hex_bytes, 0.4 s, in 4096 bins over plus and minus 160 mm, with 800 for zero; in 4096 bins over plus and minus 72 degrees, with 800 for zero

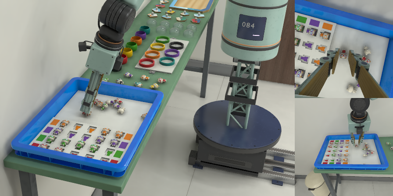R -178 788 1281, -30 95 5, 16 0 99, 31. Camera 847, 1 51 86, 100 -3 0

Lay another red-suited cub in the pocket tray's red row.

7F97F88EA7FF8027DDD33
